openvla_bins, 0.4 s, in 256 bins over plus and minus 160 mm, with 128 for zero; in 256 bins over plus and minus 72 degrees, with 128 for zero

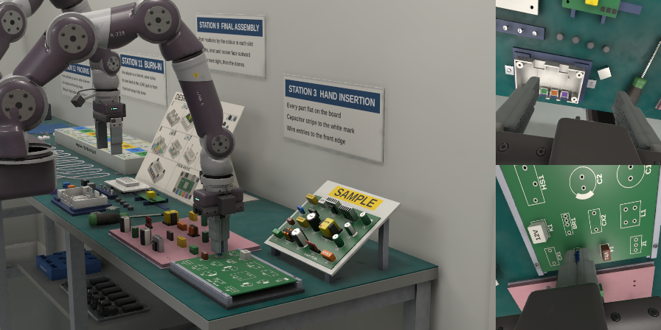R -60 169 1726, 1 98 21, -86 12 -50, 5. L -369 -48 2199, 1 98 21, 51 17 -84, 94. Base. Camera 555, -1 -98 -21

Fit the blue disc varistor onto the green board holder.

128 131 129 128 128 128 0 128 128 128 128 128 128 255 128 128 128
